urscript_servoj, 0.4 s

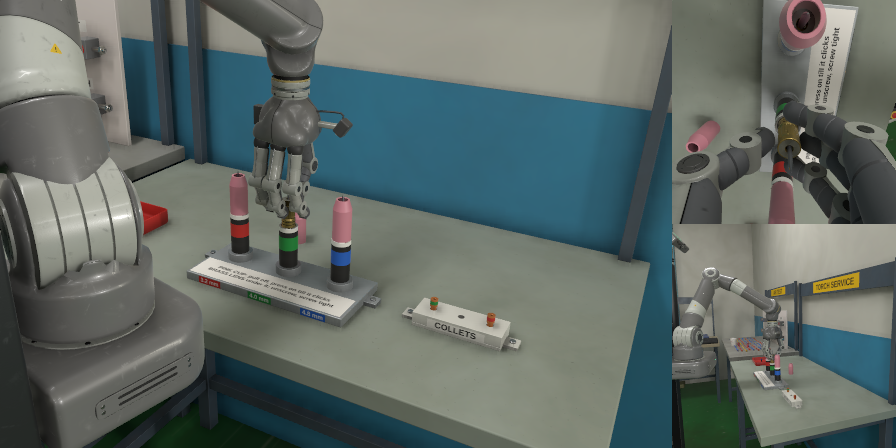R joints -75 33 -75 118 19 69 128, 495 113 146, 0 0 -100, -97 -24 0, 23, tips 0 -21 176, 30 8 179, 0 25 179, -30 12 179. Torso joints 717. Camera -243 -601 570, 70 58 -41, 65 -76 3
servoj([-1.3111, 0.5810, -1.3046, 2.0561, 0.3362, 1.2083, 2.2342])
rq_move(217)
set_thumb([0.000, -0.021, 0.176])
set_index([0.030, 0.008, 0.179])
set_middle([0.000, 0.025, 0.179])
set_ring([-0.030, 0.012, 0.179])
set_torso([0.717])

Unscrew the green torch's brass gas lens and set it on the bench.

servoj([-1.2066, 0.4249, -1.1064, 2.0609, 0.1754, 1.1002, 1.6752])
rq_move(255)
set_thumb([0.000, 0.010, 0.160])
set_index([0.030, -0.009, 0.170])
set_middle([0.000, 0.006, 0.172])
set_ring([-0.030, -0.006, 0.170])
